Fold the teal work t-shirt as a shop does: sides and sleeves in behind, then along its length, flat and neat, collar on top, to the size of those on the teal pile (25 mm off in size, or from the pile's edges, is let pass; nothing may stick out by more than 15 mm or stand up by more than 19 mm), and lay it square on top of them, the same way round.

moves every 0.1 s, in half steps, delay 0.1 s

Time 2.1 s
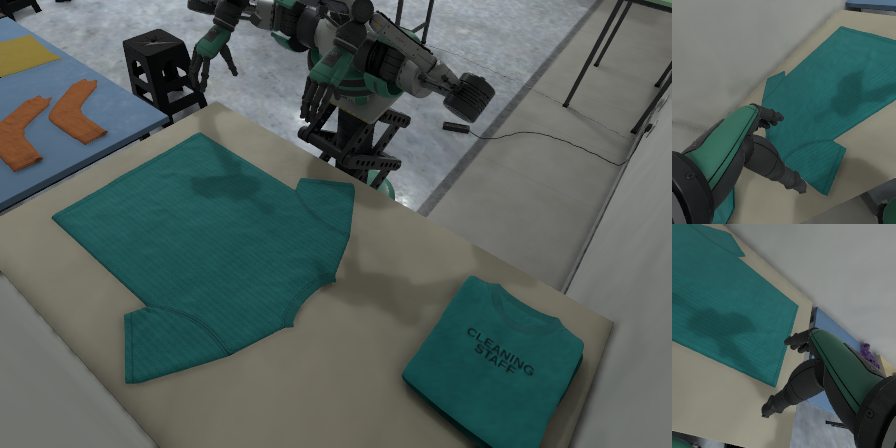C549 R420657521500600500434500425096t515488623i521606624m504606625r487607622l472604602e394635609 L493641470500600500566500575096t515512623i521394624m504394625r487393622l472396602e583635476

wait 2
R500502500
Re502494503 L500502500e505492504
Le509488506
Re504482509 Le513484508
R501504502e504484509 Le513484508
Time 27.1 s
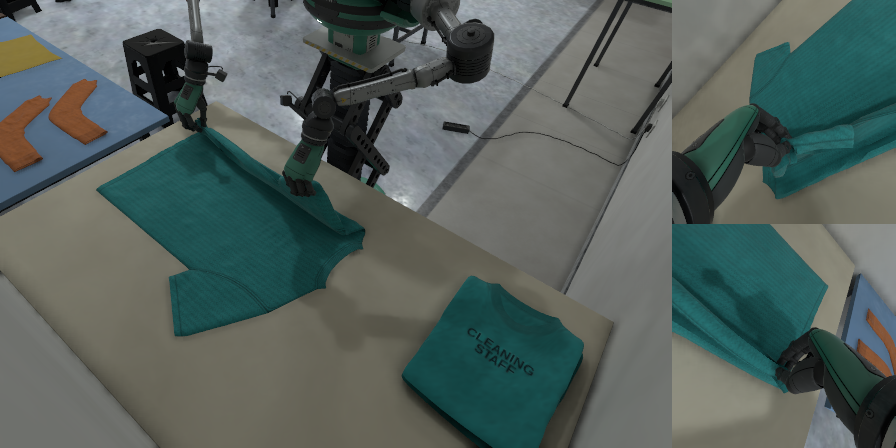C549 R400697522515597519441525423002t516543622i519560626m503559624r488554622l472556609e394610610 L484678437515597519559476577000t516453622i521441626m503447624r488450622l473448610e571602466

R501500504 L501498504 B501500501
R502500506 L501500504e499492498 B502500501
R502500506 L501500504 B503500501
R502500506500502500500 L501500504 B504501500
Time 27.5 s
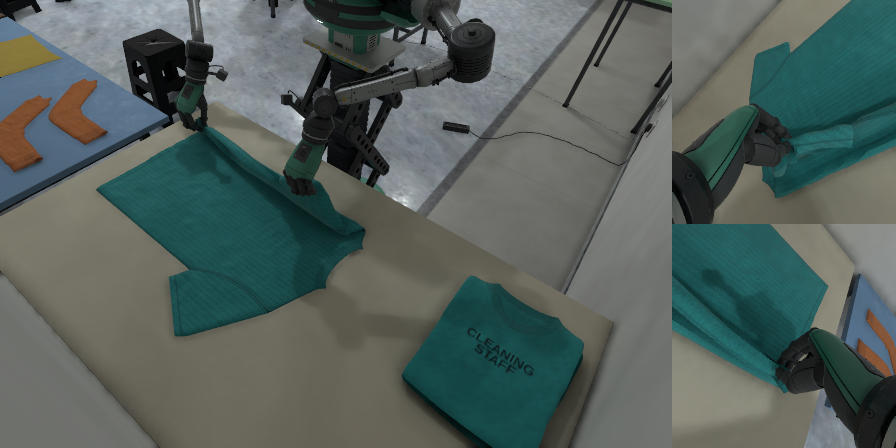C549 R400697523515597519441524423002t516543622i519560626m503559624r488554622l472556609e394610610 L484678438515597519559476577000t516453622i521441626m503447624r488450622l473448610e571602466

R506498508 L504500507 B505501501
R508500512 L505500511 B505501501
R506500513 L506498513 B506501501
R506500516 L504498514500502500500 B507501501
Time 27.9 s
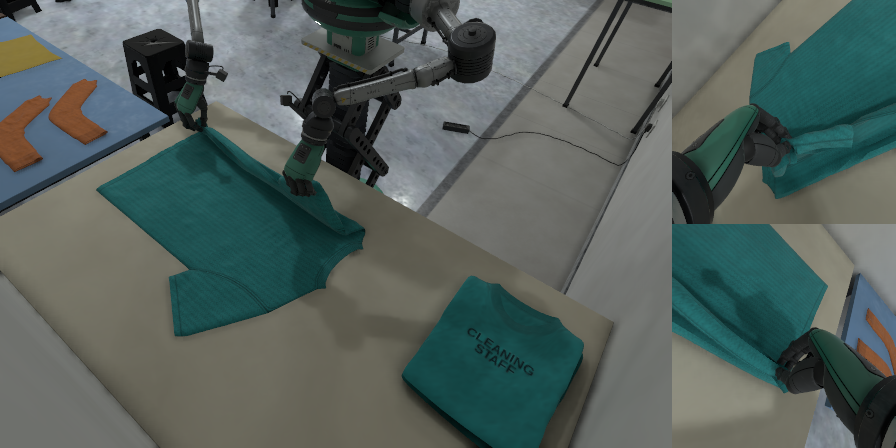C549 R400697523515597519441524423002t516543622i519560626m503559624r488554622l472556609e393610610 L484678438515597519559476577000t516453622i521441626m503447624r488450622l473448610e572601464

R507500517 L504500514 B508501502
R507500517 L504500514 B508502502
R507500517 L506500516 B508502502
R508498519500502500500 L507500517 B509502502
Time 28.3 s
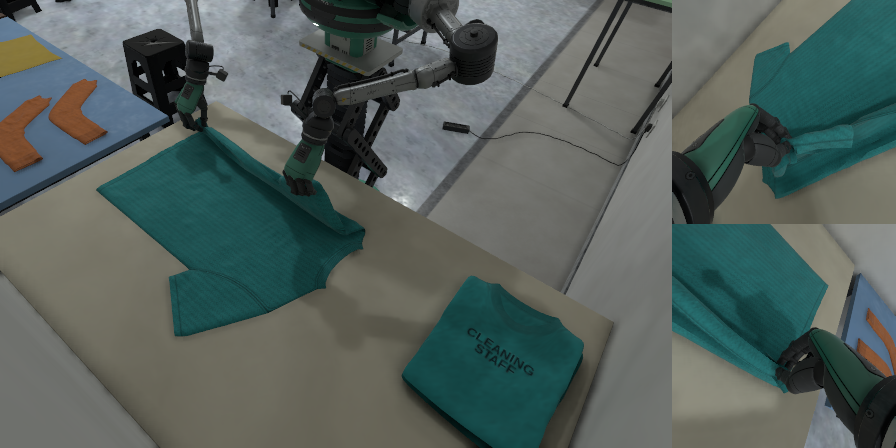C549 R400697523515597519441524423002t516543622i519560626m503559624r488554622l472556609e391609610 L484678438515597519560476577000t516453622i521441626m503447624r488450622l473448610e572601462

R510498522 L508500519 B510502502
R508500523 L506498520 B510502502
R509502521 L505500518502502499500 B510502502
R508500523 L506500520 B511502502
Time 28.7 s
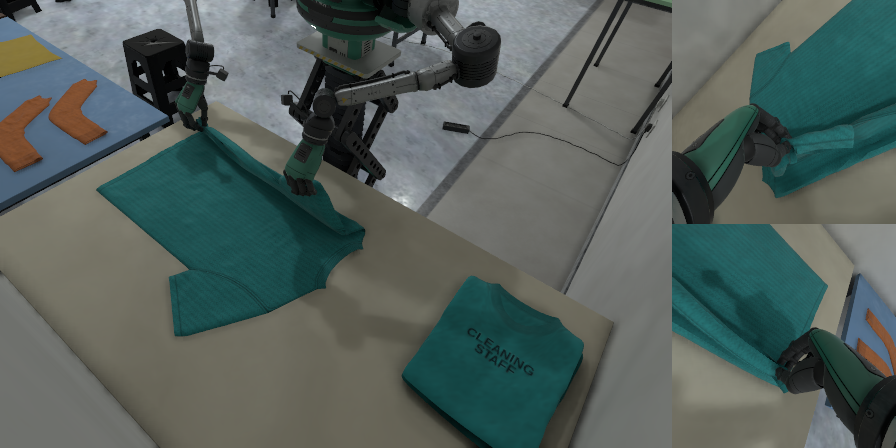C549 R400697523515597519441524423002t516543622i519560626m503559624r488554622l472556609e390609609 L484678438515597519559476577000t516453622i521441626m503447624r488450622l473448610e573601460

R511500524502502499500 L507500522 B511502502
R508500523 L506498520 B510502503
R510500522 L506498520500502500500 B510502503
R510498522 L506498520 B511502502
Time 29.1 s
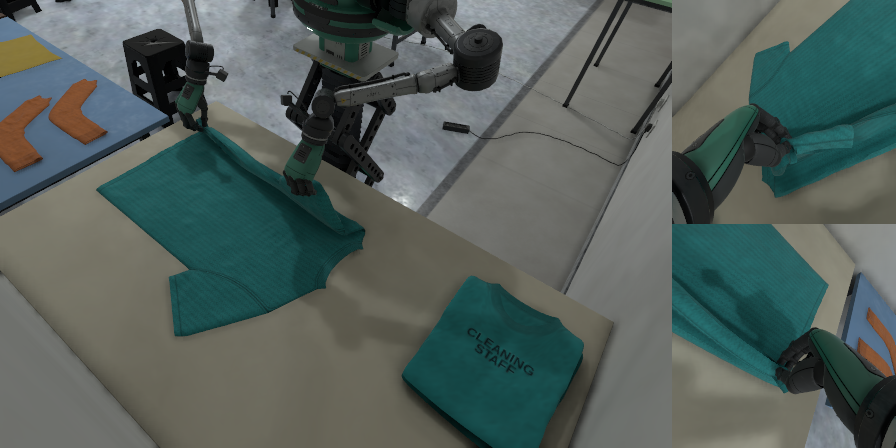C549 R400697523515597519441525423002t516543622i519560626m503559624r488554622l472556609e388608608 L484678438515597520559475577000t516453622i521441626m503447624r488450622l473448610e573602457

R510498522 L508500519 B510502502
R507500522500502500500 L507500517 B510502502
R509500521 L508500519 B510502502
R509500521 L505500518 B509502502
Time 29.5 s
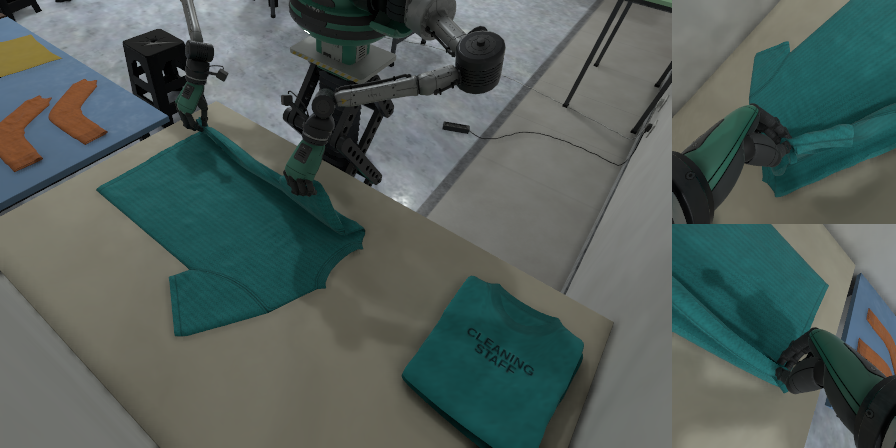C549 R400697523515597519441525423002t516543622i519560626m503559624r488554622l472556609e386607608 L484678438515597520559475577000t516453622i521441626m503447624r488450622l473448610e574602454

R508500519 L504500517500502500500 B508501502
R507500517 L506498516 B508501502
R507500517 L506498516 B508501501
R504500514 L504500514 B507502501
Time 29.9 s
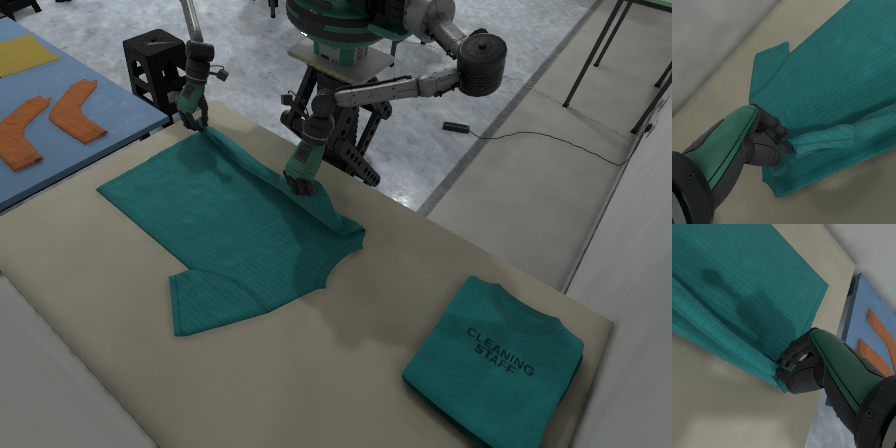C549 R401697523515597519441525423002t516543622i519560626m503559624r488554622l472556609e385607607 L484678438515597519559476577000t516453622i521441626m503447624r488450622l473448610e574602452

R505500511 L504500509 B506502501
R507498510500502500500 L504500509 B505501501
R505498511 L504500509 B504500501
R502500511 L503498508 B503500501
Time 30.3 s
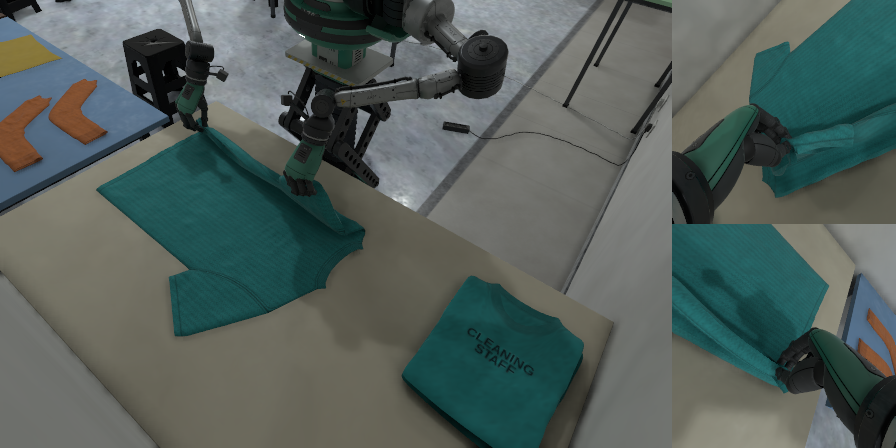C549 R401697523515597519441524423002t516543622i519560626m503559624r488554622l472556609e384606606 L484678438515597520559475577000t516453622i521441626m503447624r488450622l473448610e574602450

R502500506 L501498504 B502501501
L501498502 B502501500
R503498501
hold
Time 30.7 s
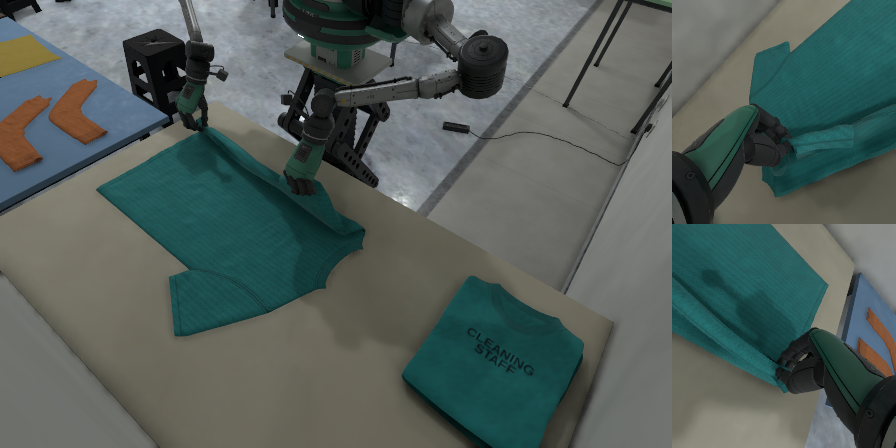C549 R400697523515597519441524423002t516543622i519560626m503559624r488554622l472556609e384606606 L484678438515597520559476577000t516453622i521441626m503447624r488450622l473448610e574602449

hold
L499498503
R498500501
L500500500
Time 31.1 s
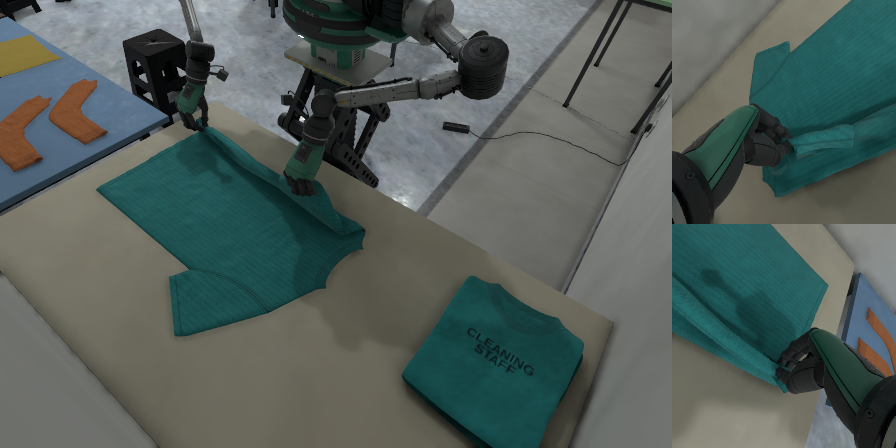C549 R401697523515597519441524423002t516543622i519560626m503559624r488554622l472556609e384606606 L484678438515597520559475577000t516453622i521441626m503447624r488450622l473448610e574602449

hold
hold
hold
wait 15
R499500498502500499500 L498504497502500499500
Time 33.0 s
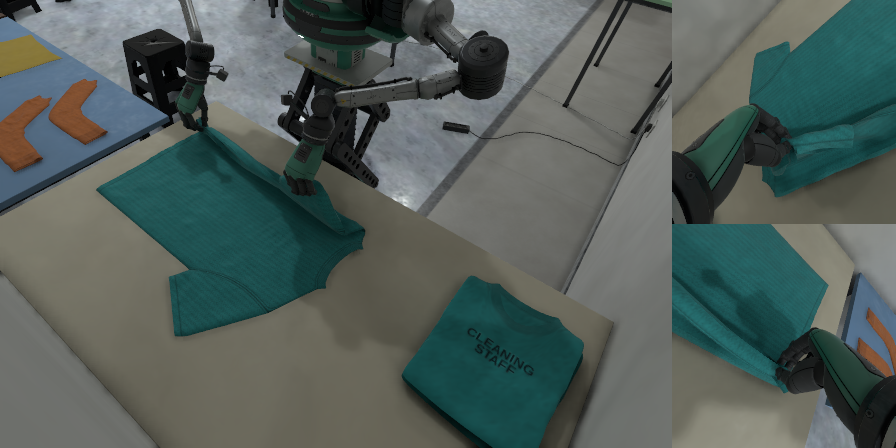C549 R400697523515597519441524423002t516543622i519560626m503559624r488554622l472556609e384606606 L484678438515597520559475577000t516453622i521441626m503447624r488450622l473448610e574602449

L493508493
R498500497503500498500 L489512488503500498500
R497502495505500497500 L488514486503500498500
R496502493505500497500 L487516484505500497500
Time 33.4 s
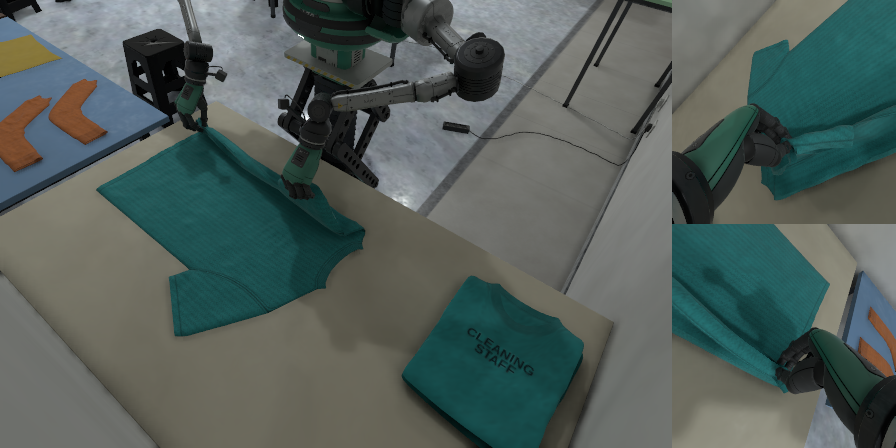C549 R400697523517596521441527424002t516543622i519560626m503559624r488554622l472556609e384606606 L482680436516596521559473576000t516453622i521441626m503447624r488450622l473448610e572602448

R497502495505500497500 L486518483505500497500
R495502496505500497500 L486520483504500495500
R494504494507500496500 L486522483504500495500
R496504493506500494500 L485524481507500496500
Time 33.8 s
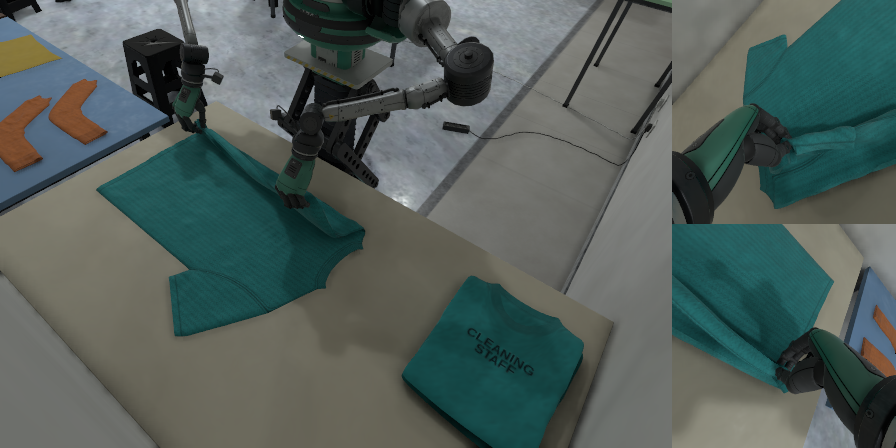C549 R399698522519595525442531425002t516543622i519560626m503559624r488554622l472556609e383607603 L480684433519595525558469575000t516453622i521441626m503446624r488450622l473448610e567604446

R497504495506500494500 L485526481507500496500
R497504495507500496500 L485526481507500496500
R497506495507500496500 L486528483507500496500
R495506496507500496500 L487528484506500494500
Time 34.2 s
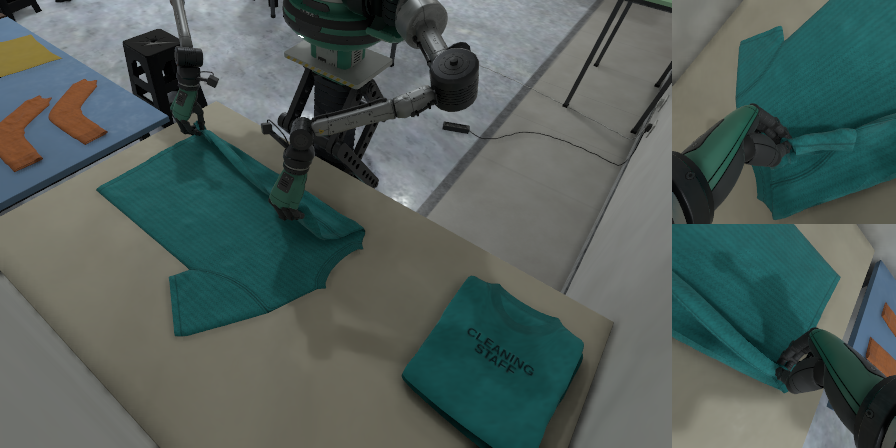C549 R399699520523593529443537427002t516543622i519560626m503559624r488554622l472556609e382607600 L477690429523593530557463573000t516453622i521441626m503446624r488450622l473448610e560606444

R495506496508500494500 L487526484506500494500
R498506497507500493500 L488526486507500496500
R498506497506500494500 L488526486505500497500
R498504497505500497500 L491524489505500497500
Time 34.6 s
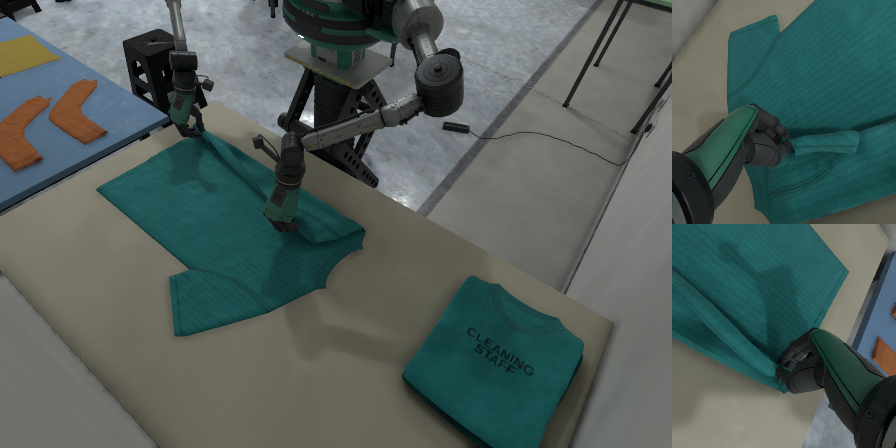C549 R398701520527590534445544429001t516543622i519560626m503559624r488554622l472556609e382608597 L474696426526590535555456571000t516453622i521441626m503446624r488450622l473448610e553609443

R498504497505500497500 L492522491505500497500
R499506498507500496500 L494520492504500495500
R497506499505500497500 L494518492504500495500e474504498
R499504498503500498500 L496516493503500498500
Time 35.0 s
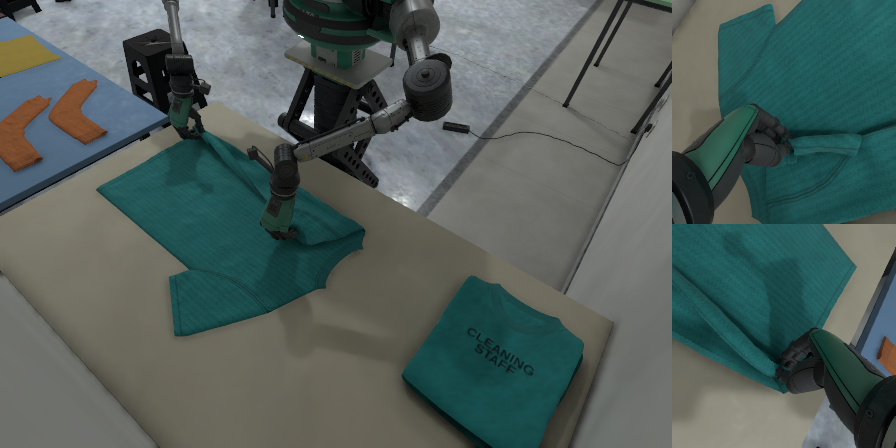C549 R398702519530588538447548431001t516543622i519560626m503559624r488554622l472556609e381609594 L473700424529588538554452569000t516453622i521441626m503446624r488450622l473448610e548612443

R499502498503500498500 L497512495502500499500
L499508498502500499500
hold
hold
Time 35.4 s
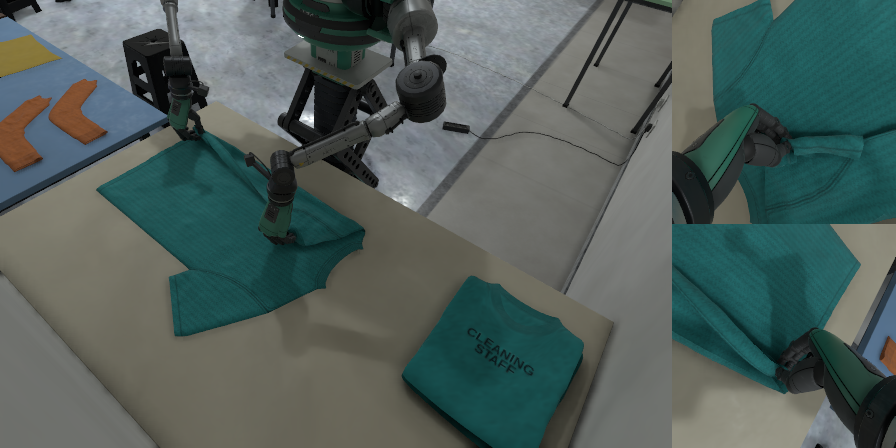C549 R398702519531587540447550431001t516543622i519560626m503559624r488554622l472556609e381609593 L472703423530587540553450569000t516453622i521441626m503446624r488450622l473448610e545613442

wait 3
Rt503525488 L499498498
R499500498t501515493i501488495m501497499r500504500l500503501 Lt502487493i499513494m501501498r499495500l499496500
Rt500496500i501500499m501505501r500511500l500508501 L499498498t500507500i500500498m501491500r499486501l498488500
R498500497t499483502i501509500m500510501r500515500l500512500 L498500497t499521502i500491499m500485501r500483500l500483500
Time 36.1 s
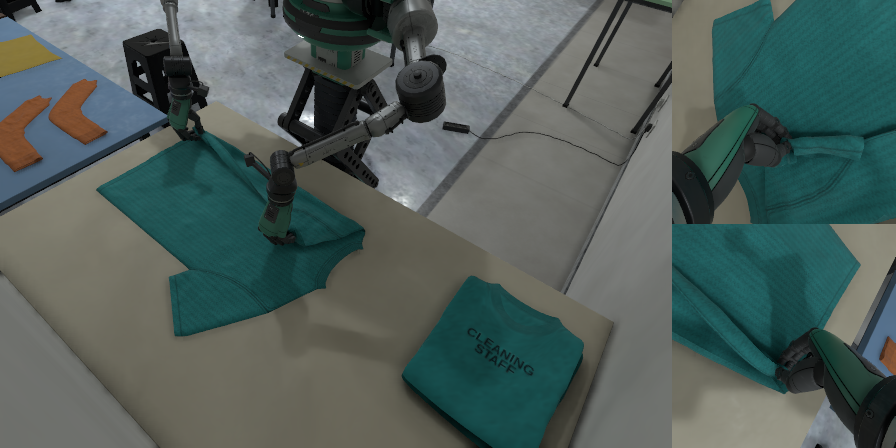C549 R397702519530587540447550431002t516543622i520560626m504559624r488556622l472558610e381609592 L472703422530587540553450569000t516453621i521441626m504445624r487447622l472446609e544613442

R496498498t498481502i501510500m500511501l500508500 L498500497t499525504i500489500m500485502r501489500l500485500
R496498498t499483501i501510500l501507499 L498498497r501492499l501492500
R498498497t500493500i500504500m500503500l500505500 L498498497t500508501i500496500m500497500l500496500
R497500495i500501500 L498498497t500501500
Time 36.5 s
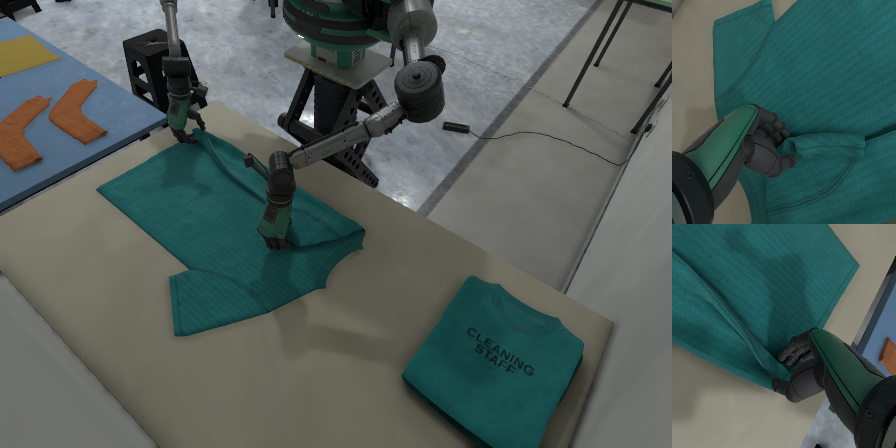C549 R397702519531587540447550431029t515525624i521569625m504570625r488569622l473568610e381609592 L471703422530587540553450569029t515475625i521431625m504430625r488433622l472430610e544613442

R497500495t500501500i500499500m500499500 L498498497
R498498497 L497498495
R499498498
R499498498 L498500497
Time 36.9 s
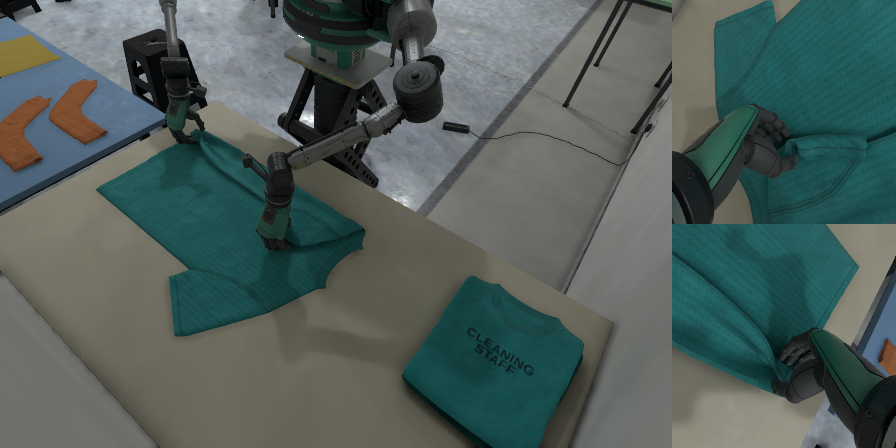C549 R396702517531587540447550431031t515524624i521570625m504570625r488570622l472572610e381610591 L471702421530587540553450569031t515476625i521430625m504430625r488430621l472428610e543613442

R498500497
L499498498
hold
hold
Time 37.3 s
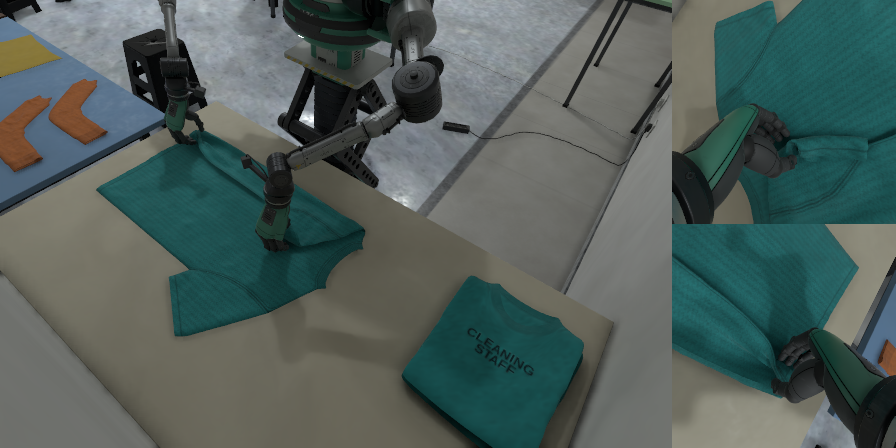C549 R396702517531587540447550431031t515524624i521570625m504570625r488570622l472572610e381610591 L470702420530587540553450569031t515476625i521430625m504430625r488430621l472428610e543613442

L500500500
hold
Rt500497500i500503500m500504500r500504500l500504500 Lt500502500i500497500m500498500r500497500l500497500
R498498501498500501500t500494500i500506500m500506500r500507500l500507500 L501494504492502506500t500506500i500494500m500494500r500494500l500494500
R498498501497500502500 L499490510482504512500
R500498500495500503500 L500488514478506517500
R500498500493500504500 L501490516479506519500
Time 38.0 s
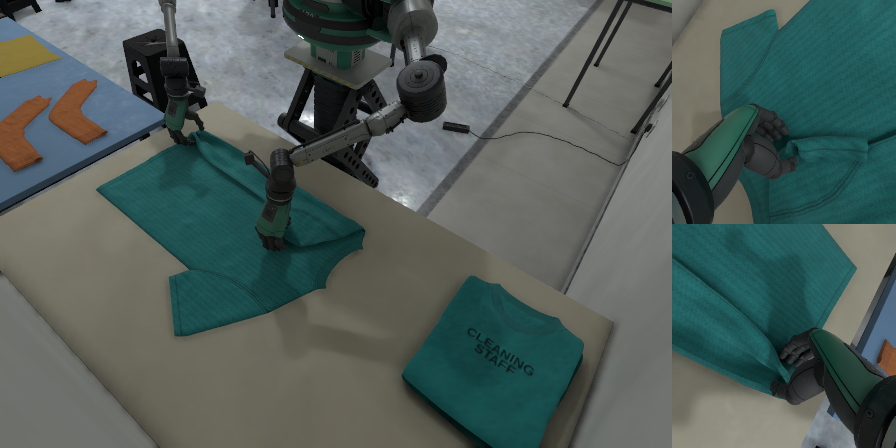C549 R395702517530587539447549431040t515519624i521575625m504575625r488575622l472578610e381609591 L470701421527590533556457571040t515480625i521425625m504425625r488425621l472423610e546612442

R500500500493500504500 L500492514479506519500
R498500501496500505500 L500494514479508519500
R498500501496500505500 L500494514481508518500
R498498501493500504500 L500496514481506518500
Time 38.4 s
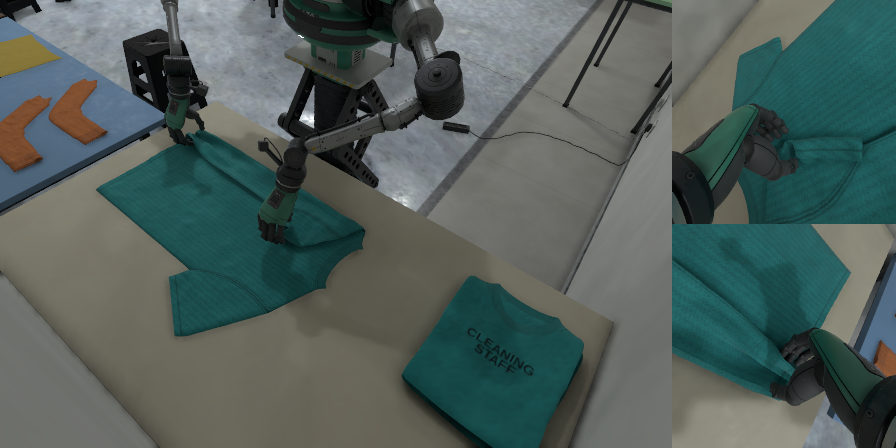C549 R395702517527590535445544429043t515518624i521576625m504575625r488577622l472578610e381609593 L469700423515597516565478573042t515482625i521424625m504424625r488424621l472422610e555611444

R498498501493500504500 L503496515482506517500e530502509
R498498501493500504500 L501496516483508518500e527500508
R500500500493500504500 L501498516485510517500
R498500501493500504500 L503500515486508514500
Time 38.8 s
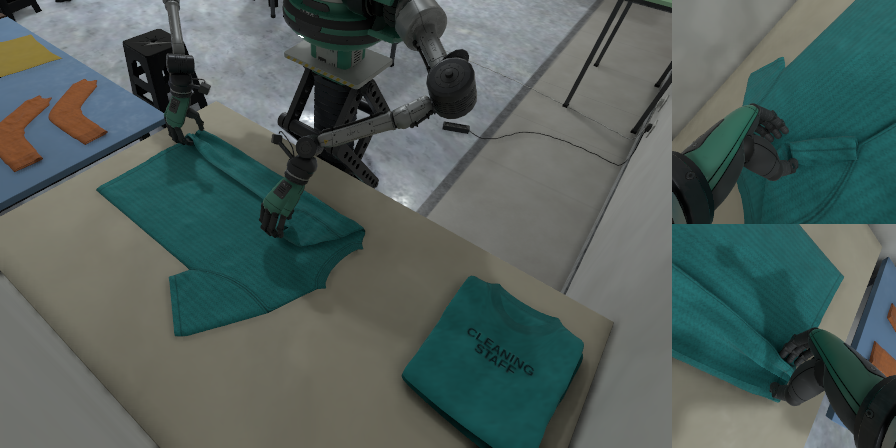C549 R395702517524592531444539427043t515518624i521576625m504576625r488577622l472578610e381609595 L469699426503600502570497571043t515482625i521424625m504424625r488424621l472422610e562612446

R498498501493502507500 L502500513486508514500
R498498501493500507500 L503502515487510516500
R498500501492500506500 L505506518487512516500
R498502501492500506500 L506508520487512516500
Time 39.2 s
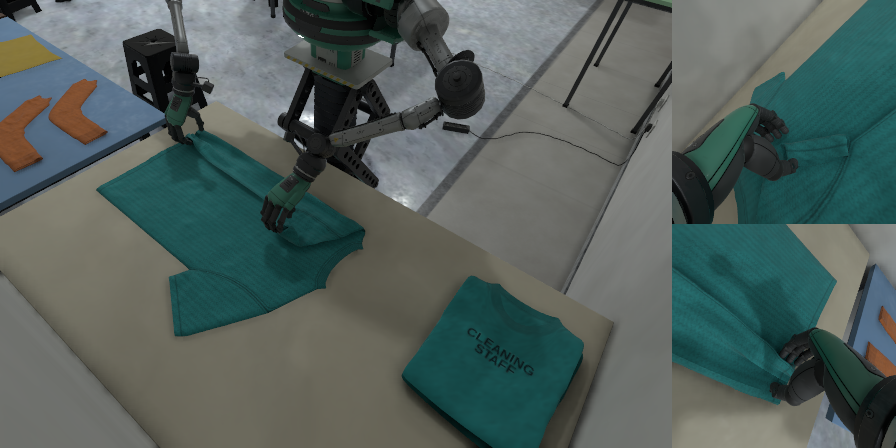C549 R394702517520595526442532425043t515518624i521576625m504576625r488577622l472578610e382609598 L469699429491599492575512566043t515482625i521424625m504424625r488424621l472422610e567614448

R498500501491500508500 L507510517488514518500
R498500501491500508500 L507512517489514517500
R498500501492500506500 L504512517490512514500
R498500501492500506500 L503510515492508510500
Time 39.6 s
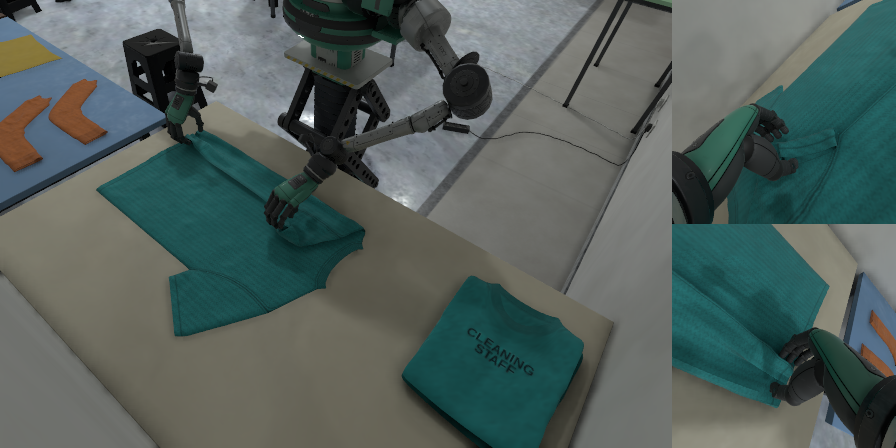C549 R393702517515597520440525424043t515518624i521576625m504576625r488577622l472578610e383609600 L470701432479597485578526557043t515482625i521424625m504424625r488424621l472422610e572617452

R498500501492500506500 L498508511496506508500
R497502499493500504500 L494504509
R492502496493500504500 L489502502
R490502492494500506500 L483500497
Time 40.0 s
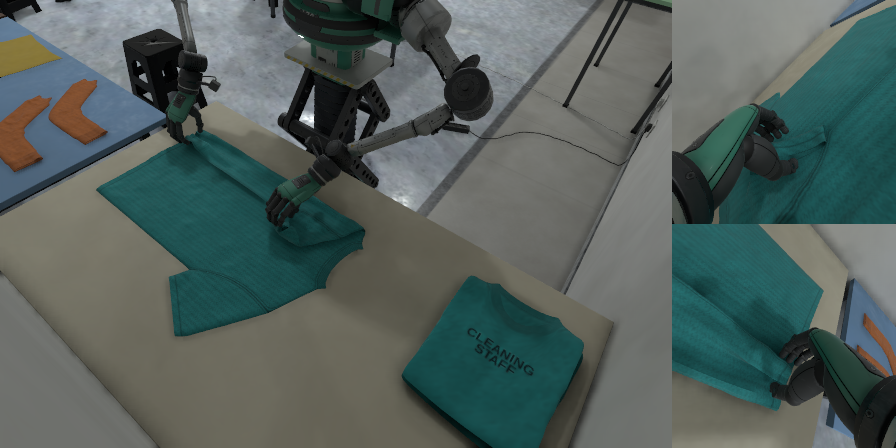C549 R393702516511598513440517422043t515518624i521576625m504576625r488577622l472578610e383609602 L469703435472594482579534551043t515482625i521424625m504424625r488424621l472422610e573620453

R488500489496500505500 L477500491
R487500487495500503500 L475500488
R486500486495500503500 L473500485
R484502484495500503500 L471500486
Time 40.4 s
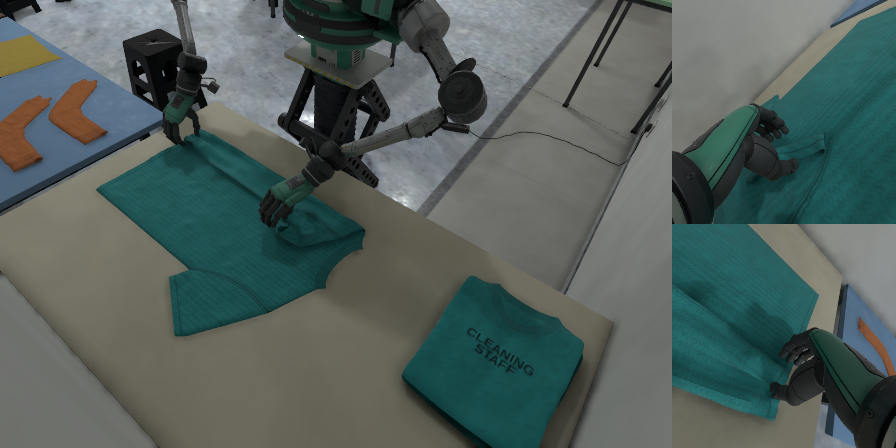C549 R390703514508599510439512422043t515518624i521576625m504576625r488577622l472578610e383610602 L465703434472594482579534551043t515482625i521424625m504424625r488424621l472422610e570621452

R483500482495500503500 L470498484
R483500485495500503500 L471498486e473500489
R486500486 L474500486
R486500486498500504500 L475498488
